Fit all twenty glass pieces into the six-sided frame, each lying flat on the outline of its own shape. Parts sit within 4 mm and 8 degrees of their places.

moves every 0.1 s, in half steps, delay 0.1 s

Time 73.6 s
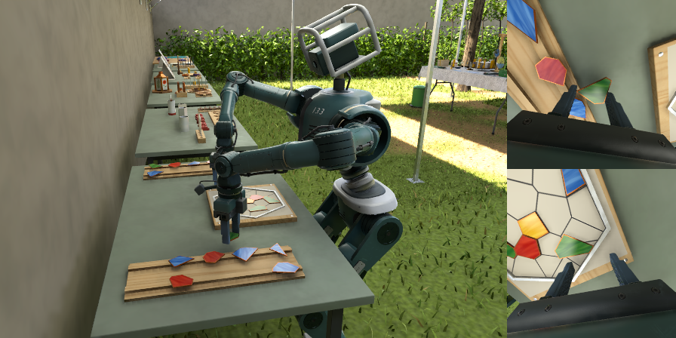C520 R468637600500600499401500510066e482551669 L482636508499600500545501589053e541559465

R420500601500528502500 L514500615502542500500
R418502602502528500500e527506562 L514500615502544500500
R418500602502528500500 L514500615500544500500
R418500602500526500500e521528549 L514500615500544500500
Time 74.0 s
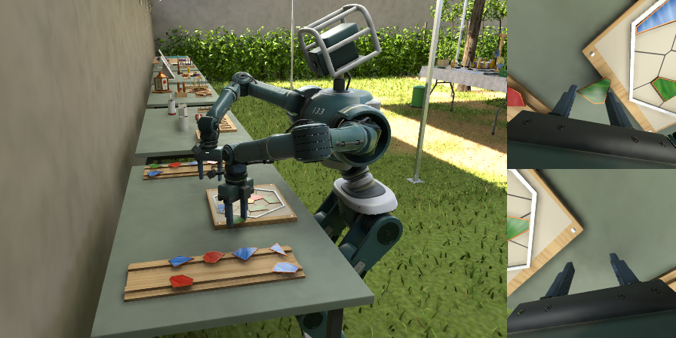C520 R451637621500600500405500530066e487554682 L485636532499600500570501571053e528558474

R417500602500528500500e518536544 L514500615502542500500
R417502604500528502500e513526530 L514500615502542500500
R418500602502528502500e506512513 L514500615500542500500
R418500602502528502500 L514500615500544500500
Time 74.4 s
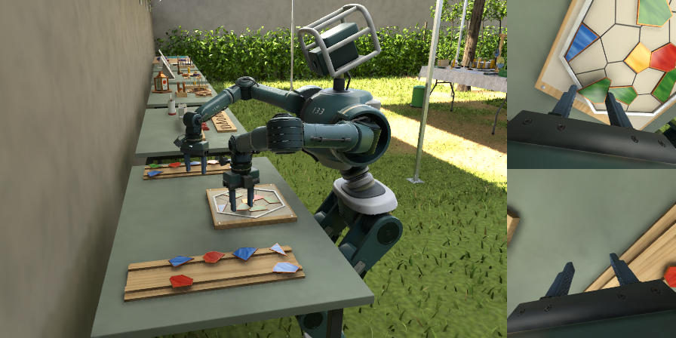C520 R434637643499600500413500548066e490559689 L488636556500600500589500546053e514557490

R417500602500528500500 L514502615500544500500
R418500600500526500500 L512502614502542500500e454502597
R421500595502526502500 L511504608502540500500e462506596
R428500586502524502500 L511508598502536500500
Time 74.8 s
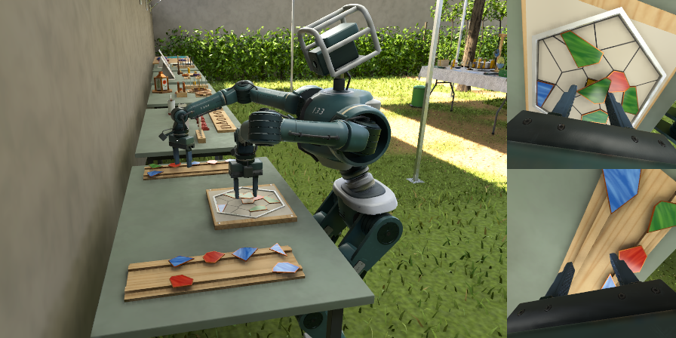C520 R417637664500600500424500565066e487564685 L491637580500600500599500517053e504558510

R441506567500518502500 L509512576500530500500
R457510546500512502500 L507512554500520502500
R478508522 L503508528502510502500
R493502507502502502500 L502504510502504500500
